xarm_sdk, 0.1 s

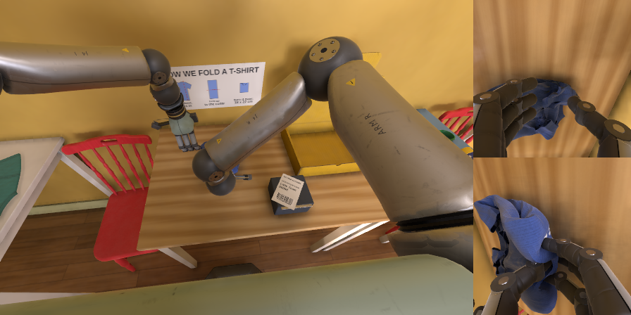R 493 12 35, 56 1 -83, -83 -1 -56, 1, tips 0 -8 144, 23 -4 142, 0 11 148, -23 -10 141. L 611 115 113, 10 -11 -99, 100 2 9, 40, tips 0 30 144, 23 -28 147, 0 -28 146, -23 -28 147. Base. Head -6 53. Camera 130 -7 624, 60 -6 -80, -10 -99 0
right.set_servo_cartesian([492.8, 12.1, 34.7, -145.6, 0.3, -89.4])
right.set_gripper_position(6)
right.move_thumb(0.0, -7.8, 143.6)
right.move_index(23.0, -4.2, 142.5)
right.move_middle(0.0, 10.9, 148.1)
right.move_ring(-23.0, -9.5, 141.4)
left.set_servo_cartesian([611.3, 114.8, 113.2, 174.5, 6.5, 90.7])
left.set_gripper_position(267)
left.move_thumb(0.0, 29.5, 144.5)
left.move_index(23.0, -27.7, 146.7)
left.move_middle(0.0, -27.7, 146.4)
left.move_ring(-23.0, -28.1, 146.8)
base.move(0.0, 0.0, 0.0)
head.move(-5.8, 52.6)

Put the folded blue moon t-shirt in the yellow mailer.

right.set_servo_cartesian([489.0, 12.5, 42.4, -139.2, 0.0, -89.3])
right.set_gripper_position(0)
right.move_thumb(0.0, 18.0, 126.8)
right.move_index(23.0, -11.0, 138.5)
right.move_middle(0.0, -11.0, 138.4)
right.move_ring(-23.0, -14.5, 138.2)
left.set_servo_cartesian([611.3, 114.8, 113.3, 174.5, 6.5, 90.7])
left.set_gripper_position(268)
left.move_thumb(0.0, 29.7, 144.4)
left.move_index(23.0, -27.8, 146.7)
left.move_middle(0.0, -27.9, 146.3)
left.move_ring(-23.0, -28.2, 146.8)
base.move(-0.1, 0.0, 0.0)
head.move(-5.7, 52.6)
